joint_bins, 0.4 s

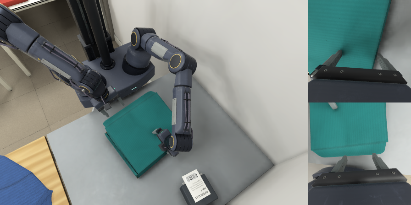R joints -16 6 7 135 -18 36 31, 305 -105 178, 13 22 -97, 9 -97 -20, 79. L joints -6 73 24 49 -29 91 131, 535 20 83, -42 -6 -90, 89 14 -43, 110. Torso joints 475. Base. Camera 781 -181 985, -43 27 -86, 52 85 0

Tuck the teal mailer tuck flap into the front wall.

66 168 145 133 73 133 249 183 128 128 128 128 128 128 128 255 128 128 128 128
